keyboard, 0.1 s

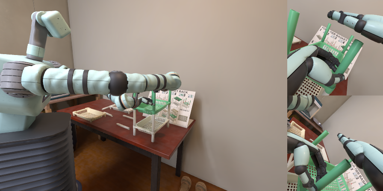R 51 202 811, -21 89 41, -41 -47 78, 25, tips 47 87 62, 22 120 82, 4 129 86. L 61 242 796, 95 29 10, 10 3 -99, 12, tips 11 -25 104, 19 -50 105, 4 -49 105. Base. Camera 1109, 0 24 97, 100 -2 0

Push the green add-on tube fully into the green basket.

R> r3 L> r3 w2 k2 x12
